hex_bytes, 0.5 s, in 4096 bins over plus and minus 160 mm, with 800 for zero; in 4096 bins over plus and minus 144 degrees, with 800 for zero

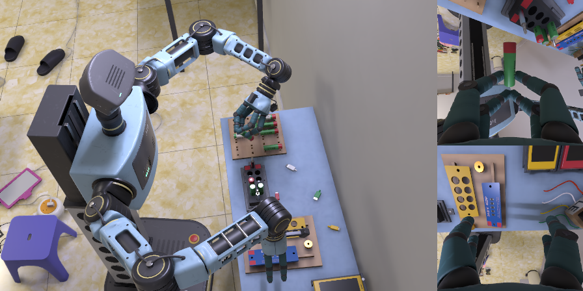R 35 1257 566, 0 100 0, 8 0 -100, 112, tips 19 -66 131, 19 66 131, -19 66 131, -19 -66 131. L -38 1225 976, -57 58 -59, 62 -16 -76, 12, tips 19 13 130, 19 -15 130, -19 -5 130, -19 5 130. Base. Camera 1411, -7 80 60, 100 9 0

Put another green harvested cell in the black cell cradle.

7FF804801800800800000800800800800800800800800800800800800A7BA07AE577A6DC767FFF800800800800800800800800800800800800800800800
